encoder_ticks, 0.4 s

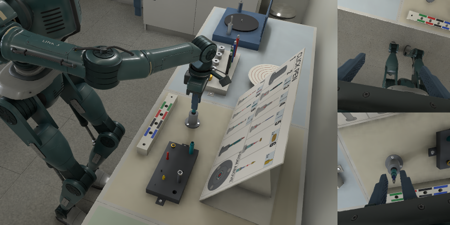R joints 83 -3 -95 52 -92 82 -124, 539 45 101, 0 1 -100, 0 -100 -1, 25. L joints 116 53 -84 128 -61 100 -101, 305 178 337, 0 0 -100, 0 -100 0, 110. Torso joints 416. Base. Camera 696 -703 803, -22 67 -70, 94 35 4
2992,2011,967,2641,998,2976,632,25,3371,2647,1087,3508,1357,3187,902,110,416,0,0,2048

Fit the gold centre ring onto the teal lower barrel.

3013,2020,977,2658,1008,2996,639,25,3371,2646,1087,3508,1357,3186,902,110,416,0,0,2048
